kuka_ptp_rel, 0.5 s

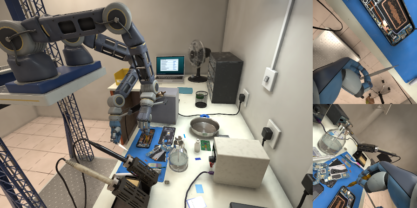R joints -16 77 10 92 115 -62 -8, 627 -94 93, -2 -20 -98, -5 -98 20, 0, tips 20 36 102, 20 49 106, 4 41 103, -9 32 50. L joints 32 111 40 117 19 -31 46, 467 -118 23, 15 -94 -31, 10 -30 95, 0, tips 15 -31 90, 16 -42 92, 6 -37 58, -8 -35 50. Torso joints 722. Camera 813 -630 516, -21 87 -45, 98 20 -6

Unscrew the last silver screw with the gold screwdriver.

R: PTP_REL {A1 -8.30, A2 -2.63, A3 -10.55, A4 20.19, A5 -44.83, A6 10.95, A7 17.85}
L: PTP_REL {A1 -0.01, A2 0.15, A3 -0.07, A4 -0.24, A5 -0.08, A6 0.12, A7 -0.03}
SET_torso({t1 1.4})
